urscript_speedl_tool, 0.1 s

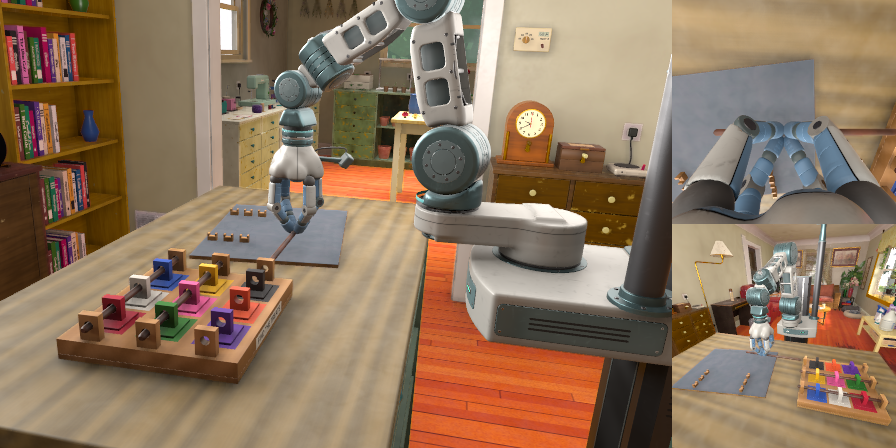R -67 329 1068, 0 100 0, -82 0 -57, 5, tips 0 -13 157, 12 0 157, 0 12 157, -12 0 157. Base. Camera 396, 1 29 96, 100 -4 0

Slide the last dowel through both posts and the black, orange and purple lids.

speedl(in_tool([0.028, 0.032, 0.000, 0.00, 0.00, 0.00]), a=5)
rq_move(254)
set_thumb([0.000, 0.000, 0.000])
set_index([0.000, 0.000, 0.000])
set_middle([0.000, 0.000, 0.000])
set_ring([0.000, 0.000, 0.000])
set_base([0.000, 0.000, 0.00])
